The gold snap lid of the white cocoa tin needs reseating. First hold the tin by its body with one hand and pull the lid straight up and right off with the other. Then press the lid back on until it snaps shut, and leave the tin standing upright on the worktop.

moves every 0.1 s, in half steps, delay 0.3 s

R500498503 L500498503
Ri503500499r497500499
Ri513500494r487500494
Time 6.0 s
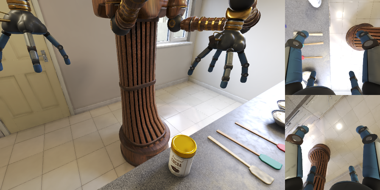C530 R394537377498599489438508578195t500390679i609500679m500609679r391500679e497473375 L581553384492600495403493524195t500610679i610500679m500390679r390500679e647505470

Ri523500489r477500489
Ri526500486r474500486
Ri523500486r477500486
Ri516500488r484500488
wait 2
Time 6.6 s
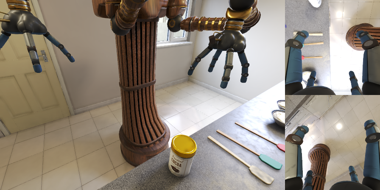C530 R394537377498599489438508578195t500390679i633500667m500609679r367500667e497473375 L581553384492600495403493524195t500610679i610500679m500390679r390500679e647505470

R503498502t500501500i502500498r498500498 L499500504t500499500i499500500r501500500
R520502497500506497500t500506500m500494500 L494506498495498504500t500494500i494500500m500506500r506500500
R540510489500512493500t500511500m500489500 L485514490489494509500t500488500i488500500m500512500r512500500
R563516481504518488500t500512500m500489500 L478522482484492516500t500489500i488500500m500512500r512500500
R580520473503522485500t500509500m500489500 L472528478480490518500t500491500i489500500m500511500r511500500
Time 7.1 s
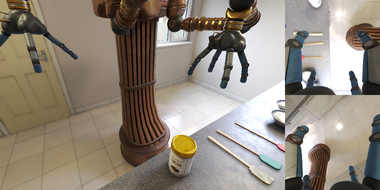C530 R394537377498599489439508579195t500391679i646500658m500609679r355500658e497473376 L581553384492600495403493524195t500609679i609500679m500390679r391500679e647505470

R589524467504524483500t500506500m500489500 L465534473476488520500t500494500i489500500m500511500r511500500
R595526466504526481500t500505500m500489500e559522520 L462538471474486523500t500495500i489500500m500511500r511500500e509566521
R596526465504528481500t500505500m500489500e558496529 L462538471473486525500t500495500i489500500m500511500r511500500e507574525
R596526465504528481500t500507500m500489500e554472538 L462538471474486523500t500493500i489500500m500511500r511500500e500582527
R597524466502528480500t500507500m500489500 L463538469472486522500t500492500i496500500m500504500r504500500e496586527
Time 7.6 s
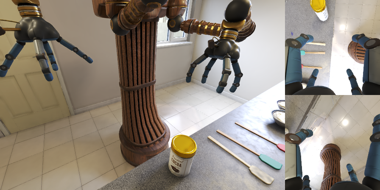C530 R414543369509599491457512590166t500406679i646500657m500592679r354500657e509477379 L573561376478595477403481516166t500594679i591500679m500409679r409500679e649517473

R597526466502528480500t500508500m500489500 L461540468471486524500t500491500i496500500m500504500r504500500e490590527
R599526464504528481500t500508500m500496500 L461540468473486525500i499500500m500500499r500500499e485592528
R599526464504528481500t500508500m500496500 L464540467474486523500t500496501i486500500m500514500r514500500
R597526466504528481500t500508500m500497500 L465540466472486522500t500501500i498500500m500502500r501500500
R597526466502528480500t500499500m500499500 L464542467471486524500t500500499i499500500m500502500r502500500
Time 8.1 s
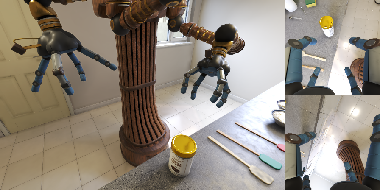C530 R442551358524597490486513598140t500416679i646500657m500576679r354500657e524475387 L562572366463580452407464510144t500583679i581500679m500419679r419500679e649538480

R597526466502528480500t500505500i497500502m500486499r503500502 L464542467471486524500t500498499i505500500m500495500r495500500e455600532
R597526466503528482500t500499500i501500500m500499500r499500500 L467542464472486522500e446596531
R596526465503528482500t500504500 L468542463472484522500i502500500e436596531
R596526465501526481500t500503500i502500499m500500499r498500499 L468542463472484522500
R589524467501526481500m500503500 L471540465475486522500
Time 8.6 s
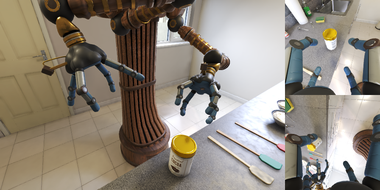C530 R469558347538592486515509598125t500424679i644500659m500568679r356500659e536476396 L552582355456556430416447510138t500580679i577500679m500423679r423500679e641563488

R578520472502524484500 L476536468477488518500
R561514479501518488500 L482528477482490515500
R544510487501512491500 L489520485486492510500
R521504495 L493510493491496506500
R504500501498502499500
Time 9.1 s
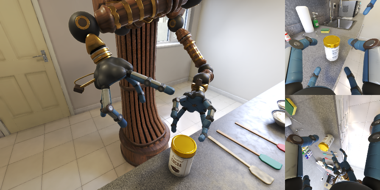C530 R494565337547585479539501592124t500427679i646500657m500571679r354500657e545475404 L544592344457532416426434513138t500579679i578500679m500422679r422500679e623586495

hold
L500500503
hold
R500498503
R500496503 L501496506
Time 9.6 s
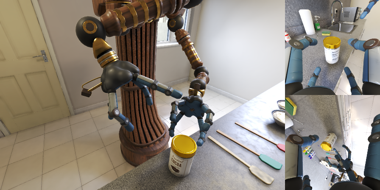C530 R498567336549584477543500590125t500428679i646500658m500572679r354500658e546475406 L543594342458526413428432514138t500579679i578500679m500422679r422500679e616591497

R501496506
hold
hold
hold
R510500500t500505500m500495500 L496508492t500499500i499500500m500501500
R522502496t500511500m500489500 L491520481
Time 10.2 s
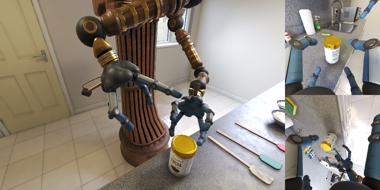C530 R498566336549584476543500590125t500428679i646500658m500572679r354500658e546475406 L543594342458526413428432514138t500579679i578500679m500422679r422500679e616591497

R533506491t500512500m500488500 L485526470e490488466
R540508489t500507500m500494500 L482526463t500499500e487484459
R542510488t500504499i499500501m500494499r501500501 L481524457e481480455
R545510488t500503500i500500499m500498500r500500499 L478518458e479478453
R548510487t500503499i499500500m500496499r501500500 L481510465
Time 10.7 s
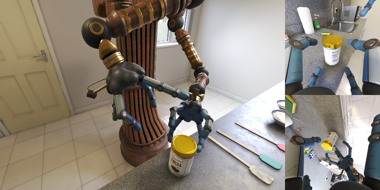C530 R503568334549584477543500590104t500438679i646500658m500562679r354500658e548476408 L541599337458526413428432514137t500578679i578500679m500422679r422500679e615590493

R548508487t500507499i498500502m500491499r502500502 L485506472t500498500i499500500m500501500r502500500
R548508487t500502500i503500497m500498500r497500497 L489506480t500497500i495500500m500505500r505500500
R546512486t500505499i503500497m500493499r497500497 L493508485t500498500i498500500m500502500r502500500
R546514486t500498501i505500496m500503501r495500496 L496506492r501500500
R546516486 L498504496t500494500i494500500m500506500r506500500
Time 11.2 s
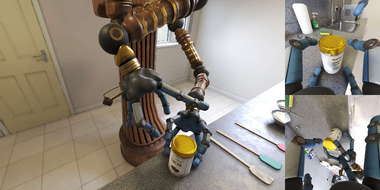C530 R516571329549584477543500590091t500444678i641500662m500555678r359500662e553477413 L536603326458526413428432514135t500577679i577500679m500423679r422500679e610585483

R544520487i503500497r497500497 L497506500t500490500i488500499m499512499r512499499
R539526486i504500496r496500496 L499506502m499511499
R531528490 L500506503t500489499i485500498m499514498r514499498
R523530495i503500497r497500497 L500506503t500490499i486501499m500511499r511500499
R515530496 L499506504t500485498i483501498m499515498r515499498
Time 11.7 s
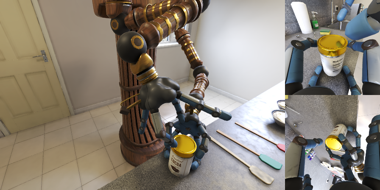C530 R528576325549584477543500590094t500443679i643500661m500557679r357500661e556481417 L535605324458526413428432514117t500570679i570500679m501433679r433501679e608584480

R510528500 L499506504t500486498i483501497m498515498r515498498
R504524501i503500497r497500497 L499508502i483502497r513497498
R502520501i503500497r497500497 L499508502m496512498r512496498
R499518502i503500497r497500497 L499508502t500489498r511495498
R499514502i503500497r497500497 L499510502i484504497m494511498r511494498
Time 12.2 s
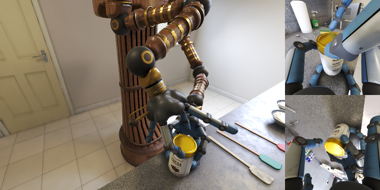C530 R533585323549584477543500590094t500443679i641500662m500557679r359500662e557486416 L535606324458526413428432514100t500562678i562497678m504442678r442504678e607585481

Ri503500497r497500497
Ri503500497r497500497
Ri504500496 Lm493511498r510492498
Rr495500496
Ri506500495r494500495
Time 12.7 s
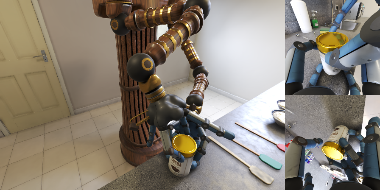C530 R533589323549584476543500590094t500443679i637500665m500557679r363500665e557489416 L535607324458526413428432514099t500562678i562498678m505443678r443505678e607585481

Li483505497m492511498r510491498
R500500503t500502500i509500492m500498500r493500494
R500502503t500509498i506500495m500487497r495500496
Rt500503500i507500494m500497500r494500495
Rt500505500m500495500 Li484506497m491511498r510490498
Rt500501500
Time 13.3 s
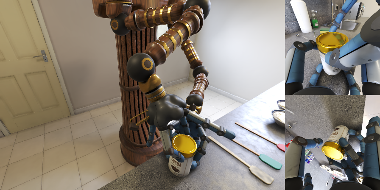C530 R533589323549584476543500590094t500444679i639500663m500557679r360500663e557489416 L535607324458527413428432514099t500562678i562498678m505443678r443504678e607585480

Rt500514496i499500501m500480494r502500501
Rt500526490i494500505m500464485r505500504 Li483507497m490511498r510489498
Rt500532486i490500508m500457478r508500507
Ri491500507m500458479r507500506
R499494502t500533486i492500506m500457478r506500504
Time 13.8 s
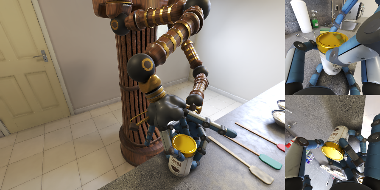C530 R533589323549584476543500590081t500449679i646500658m500549678r356500659e557489416 L535607324458526413428432514099t500562678i562498678m504443678r443504678e607585481

R499490502i492500506r506500504 Lm489511497r510488498
R499486502i492500505
R500490503i492500505 Lt500486498i481502497m496514497r514496498
hold
Ri493500504r497500498
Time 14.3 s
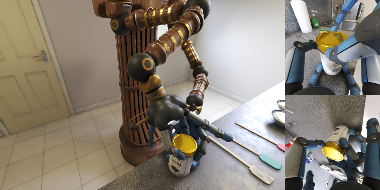C530 R533588323549584476543500590077t500451678i633500668m500548678r371500671e558489416 L535607324458526413428432514099t500562678i562498678m504443678r443504678e607585481

R499498502
hold
Ri496500502 Lt500485497i481503496m495514497r514495497
hold
hold
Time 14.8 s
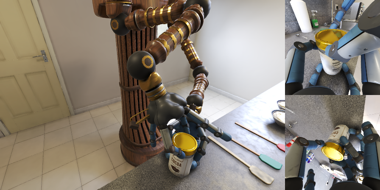C530 R533587323549584476543500590077t500451678i623500674m500548678r375500673e557488416 L535607324458527413428432514098t500562679i562497679m505444678r444505678e607585481

R499490502
R499478502i498500501
R500462503
R500452503
R499448502
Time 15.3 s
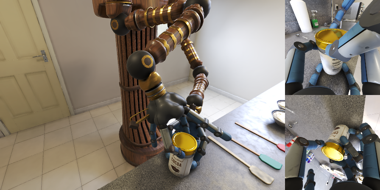C530 R533587323549584476543500590077t500451678i619500676m500548678r375500673e557488416 L535607324458527413428432514098t500561679i562497679m506444678r444505678e607585481

R500450500
R500460500
R500474503
R499498502
R499520502
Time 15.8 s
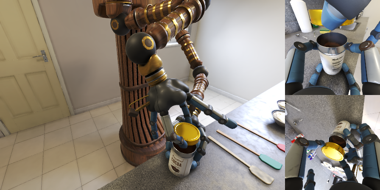C530 R533575323549584476543500590077t500451678i618500677m500548678r375500673e557481419 L535607324458527413428432514098t500561679i562497679m506444678r444505678e607585481

R499522502
hold
hold
R500498503
hold
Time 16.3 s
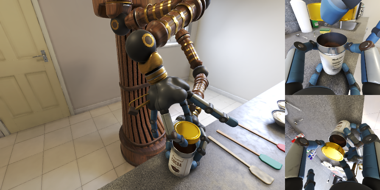C530 R533575323549584477543500590077t500451678i618500677m500548678r375500673e557481418 L535607324458527413428432514098t500561679i562497679m506444678r444505678e607585481

hold
hold
hold
hold
hold
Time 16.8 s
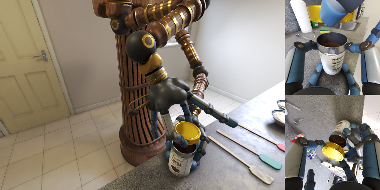C530 R533575323549584476543500590077t500451678i618500677m500548678r374500673e557481418 L535607324458527413428432514098t500561679i562497679m506444678r444505678e607585481

hold
hold
hold
R498508499503500500500
R500516497505500496500
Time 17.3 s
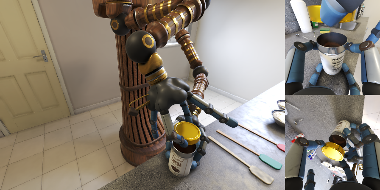C530 R533575323549584476543500590077t500451678i618500677m500548678r374500673e557481418 L535607324458527413428432514098t500561679i562497679m506444678r444505678e607585481

R498522496508500496500
R498526496511500495500
R497528498512500494500
R498526499509500494500
R497520500
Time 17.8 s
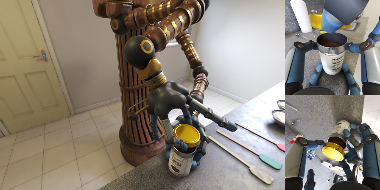C530 R533578322550584480543496590077t500451678i618500677m500548678r374500673e556482415 L535607324458527413428432514098t500561679i562497679m506444678r444505678e607585481

R500512503503500500500
R501506506
R501504508
R501504508497500500500
R503506507496500502500
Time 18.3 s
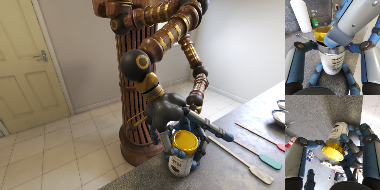C530 R533585322554583486543488589077t500451678i618500677m500548678r374500673e552486410 L535607324458527413428432514098t500561679i562497679m506444678r445505678e607585481

R502508504492500504500
R502508504492500504500
R500504503495500504500
hold
hold
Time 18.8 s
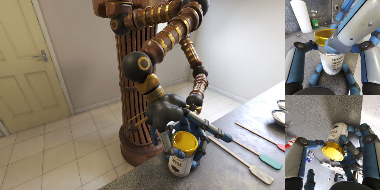C530 R533587322552584483543491590077t500451678i618500677m500548678r374500673e554487412 L535607324458526413428432514097t500561679i561497678m506444678r445505678e607585481

hold
hold
hold
hold
hold
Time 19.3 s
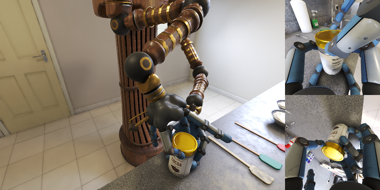C530 R533587322551584481544494590077t500451678i618500677m500548678r374500673e555488413 L535607324458526413428432514097t500561679i561497678m506444678r445506678e607585481

hold
hold
R500500503498500499500t500530488m500458480
R500504503494500501500t500515495m500478493r498500499
R500508503492500504500t500499500m500499500r499500500
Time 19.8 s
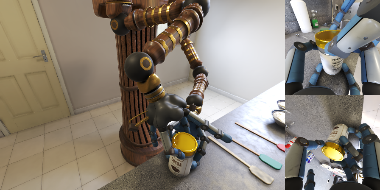C530 R533587322551584481544494590077t500451678i618500677m500548678r374500673e555488413 L535607324458526413428432514097t500561679i561497678m506444678r445506678e607585481

R500508503492500504500m500501500
R500504503t500499500m500501500
R500500503497500500500t500499500m500501500
R499496502t500497500i502500499m500503500r499500499
R499486502r498500499
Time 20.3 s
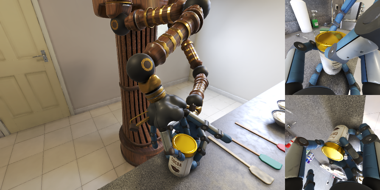C530 R533589322549584477543499590081t500449678i618500677m500550678r374500673e557489415 L535607324458527413428432514097t500561679i561496678m506444678r445506678e607585481

R499478502
R500474503i514500492m500502500r492500495
R500474503t500501501i527500482m500498501r479500483
R500478503t500507501m500492501
R500482503t500511500m500489500
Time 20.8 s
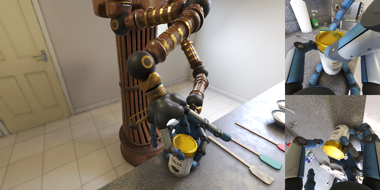C530 R533586322549584476543500590087t500446678i619500676m500553678r375500674e557488416 L535607324458527413428432514097t500561679i561496678m506444678r445506678e607585481

R500484500t500512500m500487500
R500488500t500512500m500487500
R499492502t500511500m500488500
Rt500512500m500487500
Rt500503499m500495498r494500495
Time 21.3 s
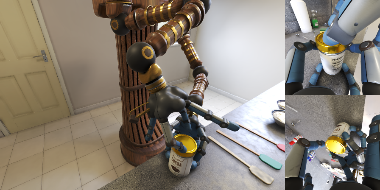C530 R533581323549584476543500590068t500456679i644500660m500544679r360500663e557484417 L535607324458527413428432514097t500561679i561496678m506444678r445506678e607585481

Rt500512494i499500500m500481491r497500497
Rt500503500i502500498m500497500r495500495
R500502503t500506498i502500498m500491497r498500498
R500504503t500512494i501500499m500482490r504500504
R499504502t500499502i505500496m500503502r498500499
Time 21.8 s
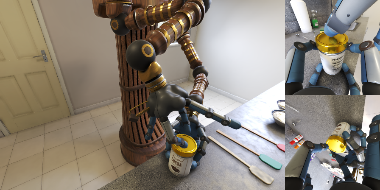C530 R533580323549584476543500590039t500469677i643500660m500528677r357500660e557484417 L535607324458527413428432514097t500561679i561496678m506444678r445506678e607585481

R499504502t500502500i503500497m500496499r501500501
R499506502t500508496i501500499m500488494r502500502
R499508502t500498501i504500496m500504502r498500498
R500508503t500494504m500512506
R502510501i505500496
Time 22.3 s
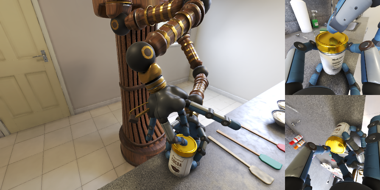C530 R533581323549584476543500590022t500477676i642500661m500518675r356500660e557484417 L535607324458527413428432514097t500561679i561496678m506444678r445506678e607585481

R500512500i505500496
R499514502i505500496
R500522503t500498501
R500528503t500497501m501503501
R502534504t500496502
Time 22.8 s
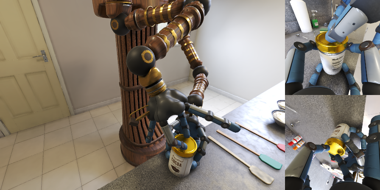C530 R533584322549584476543501590030t500475678i643500660m500525678r355500658e557486416 L535607324458527413428432514097t500561679i561496679m506444678r445505678e607585480

R502538504t500495503m503504502
R501542506t500495503m503502501
R503536507t500501500i497500502m503493497r504500503
R503528507t500504499i496500504m504489495r507500505
R503518507t500501500i497500502m504493497r504500504
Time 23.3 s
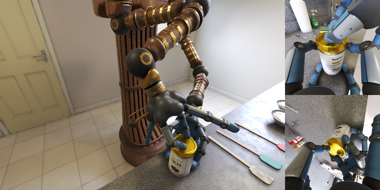C530 R533585322550583474543502590028t500477676i646500658m497525677r354500658e557488416 L535607324458527413428432514097t500561679i561496679m506444678r445506678e607584480

R501506508t500494503i501500499m502505502r498500499 Li481504496m496514497r512496497
R503492510t500489504i503500497m500515505r495500496 Lt500492499i487504498m496508499r506496499
R503480507i504500497m500513505 Lt500502500i500504500m496495501r493496501
R500476503t500486503m500513503r498500498 L500502503t500509500i508503500m496486501r485496501
R498478503t500492501m500509501r496500496 L500500503t500510500i510503500m496484501r483496501
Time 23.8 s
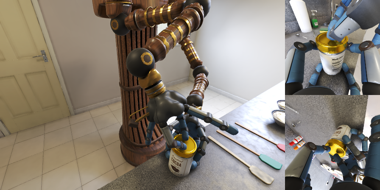C530 R533585322549583474543502590021t500478675i642500661m500518674r358500661e558487417 L535607324458527413428432514097t500561679i561496679m506444678r445506678e607585480

Rt500495500 Lt500509500i510503500m495483500r482495501
Lt500504500i505501500m494483500r483494500
L499508504t500500499i501500500m493485500r484493500
R502498501 Lt500499500i499500500m492485500r484492500
Lm492485499r484492499
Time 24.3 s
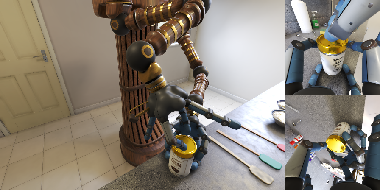C530 R533581323549584476543500590054t500462679i646500657m500536679r357500660e558484417 L535606324458526413428432514115t500571679i570500679m506437679r437505679e607585480

Lm491486499r484491499
R499492502t500495500m500506500 L501510506t500504500i505501500m491481498r480491498
R498478503t500489500m500511500 L500504507t500511500i511501500m491474497r473491497
R493464507t500484500m500516500 L501498508t500511500i512501500m492473497r473492497
R483456510m500513500 L500492510t500506500i506500500m493477497r476493496e507496500
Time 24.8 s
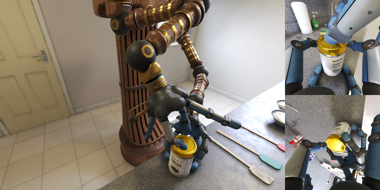C530 R533580323549584476543500590055t500462679i646500657m500537679r357500660e557484417 L535605324458525413428432515120t500571679i571499679m503431679r432503679e607584480

R475454514 L506492519i501500500m494483497e511500508
R467460519 L512492531t500499500m496489498e518510523
R461466521 L521490549m497494499r493497499e526516540
R457470523 L529484567m499498500r498498500e532520555
R455476525 L533474577m500503501r502499501e537520563
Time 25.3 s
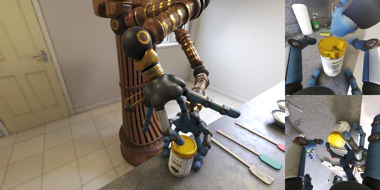C530 R530572324549584476543500590088t500446679i646500657m500553679r357500660e557478419 L535602325458526413428432514152t500581679i582500679m497410677r410497677e609585481

R454480527 L534468580m504511502r512504502e537518565
R458484522 L531468571m505513502r514505502e533512557
R465490519 L524474556m504511501e528506544
R476494513 L515484538r506502501e522500525
L505492518m501503500
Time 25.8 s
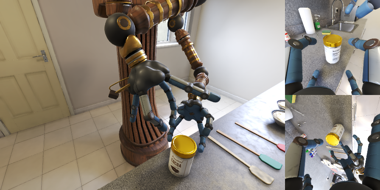C530 R518564330549584476544501590089t500446679i646500657m500554679r357500660e554473417 L544597342458526413428432514153t500581679i581500679m496408678r408495677e616592497

hold
R499500502
hold
hold
R500498503
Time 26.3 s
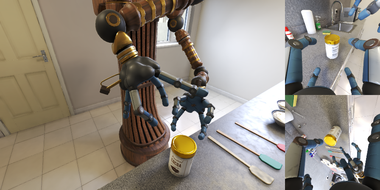C530 R513563332549584476543500590089t500446679i646500657m500554679r357500660e553472415 L547593350458526413428432514142t500581679i581500679m500419679r419499679e619593505

hold
hold
hold
hold
hold
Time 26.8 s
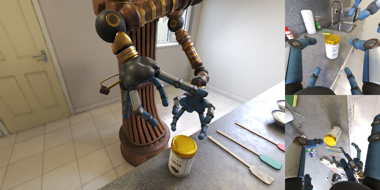C530 R513563332549584476543500590089t500446679i646500657m500554679r357500660e552472415 L547593350458526413428432514142t500581679i581500679m500419679r419499679e619593505

hold
hold
hold
hold
hold
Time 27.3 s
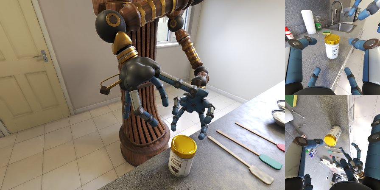C530 R513563332549584476543500590089t500446679i646500657m500554679r357500660e552472415 L547593350458526413428432514142t500581679i581500679m500419679r419499679e619593505

done
